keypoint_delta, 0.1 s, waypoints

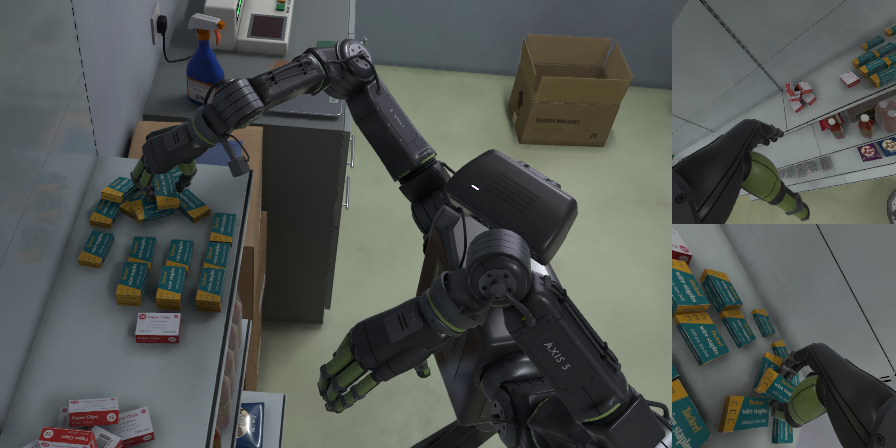R -218 1006 1043, -17 96 20, -93 -10 -34, 33, tips 15 21 124, 23 69 125, 7 69 126, -10 40 65, -21 39 58. L 111 832 561, 0 100 0, 98 0 22, 96, tips 15 12 123, 21 -106 124, 4 -106 125, -13 -107 122, -28 -104 102. Base. Camera 2302, 5 72 70, 100 -8 0

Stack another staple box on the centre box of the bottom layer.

R505479478498502481524506498t501511498i500495499m500494498r500500496l500500497 L500500500 B500500500
